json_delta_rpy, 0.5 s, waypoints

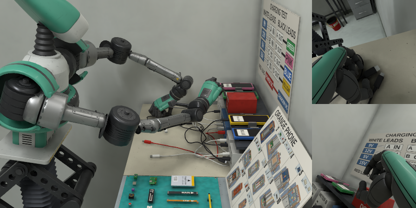R 615 300 188, 39 83 -40, 27 31 91, 7, tips 17 31 106, 18 63 107, 6 43 74, -10 40 66, -21 39 60. L 385 479 -3, -8 26 -96, 97 26 -1, 13, tips 17 -27 106, 18 -66 107, 7 -43 74, -10 -40 66, -21 -39 59. Base. Camera 504 -1185 714, -8 93 -36, 100 8 -2

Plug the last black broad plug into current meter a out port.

{"right": {"position": {"x": 0.3, "y": 0.1, "z": 0.0}, "grip": 0.08, "index": {"index_x": 0.5, "index_y": -0.2, "index_z": 0.3}, "middle": {"middle_x": 0.3, "middle_y": -0.2, "middle_z": -0.3}, "ring": {"ring_x": -0.1, "ring_y": -0.4, "ring_z": -0.3}, "little": {"little_x": 0.2, "little_y": 0.0, "little_z": 0.0}}, "left": {"position": {"x": 0.7, "y": -5.5, "z": -2.2}, "rotation": {"roll": 0.0, "pitch": 0.0, "yaw": 1.0}, "grip": 0.09, "thumb": {"thumb_x": 0.0, "thumb_y": -2.7, "thumb_z": -0.1}, "index": {"index_x": 0.0, "index_y": 4.0, "index_z": 0.8}, "middle": {"middle_x": 0.0, "middle_y": 0.0, "middle_z": 0.1}, "ring": {"ring_x": -0.2, "ring_y": -0.1, "ring_z": -0.5}, "little": {"little_x": 0.3, "little_y": 0.1, "little_z": 0.0}}, "base": {"forward": -0.1, "left": 0.0, "turn_left": 0.0}}
